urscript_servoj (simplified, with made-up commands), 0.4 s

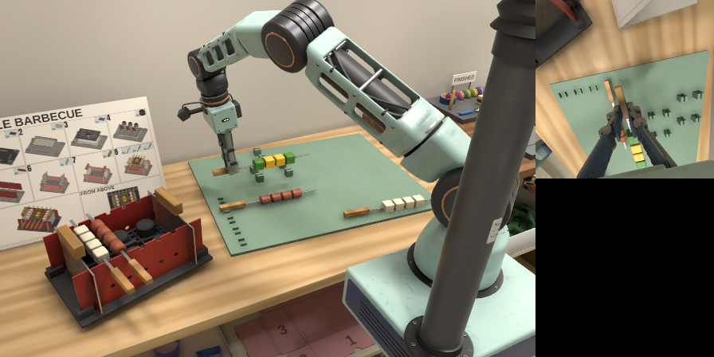R joints -33 56 -26 66 14 65 102, 623 158 963, -1 -17 -98, 100 -3 0, 13. Torso joints 420. Base. Camera -366 534 1575, 76 -37 -53, -43 -90 1
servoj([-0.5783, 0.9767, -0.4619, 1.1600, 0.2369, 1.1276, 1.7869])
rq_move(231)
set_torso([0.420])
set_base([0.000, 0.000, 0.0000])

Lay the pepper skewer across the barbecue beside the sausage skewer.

servoj([-0.6868, 0.8185, -0.4301, 1.3230, 0.1494, 1.0842, 1.6209])
rq_move(254)
